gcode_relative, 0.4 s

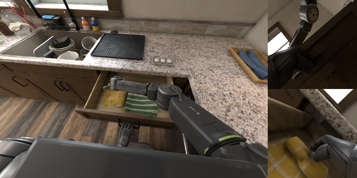R 563 185 780, 19 2 -98, 95 25 19, 0, tips 15 38 103, 19 49 106, 5 49 106, -11 41 102, -23 44 92. L 247 36 783, 71 -14 -70, -68 13 -72, 0, tips 13 -40 101, 16 -46 105, 4 -41 103, -10 -41 103, -24 -47 92. Base. Head 6 54. Camera 127 10 1342, 58 6 -81, 10 -100 0

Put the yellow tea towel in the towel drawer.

T1 G91 G1 X6.9 Y-1.4 Z-7.2 A1.1 B-1.0 C-1.5 S0.0
T2 G91 G1 X-3.6 Y-0.2 Z0.1
T2 M100 (index) -0.1 1.2 0.2
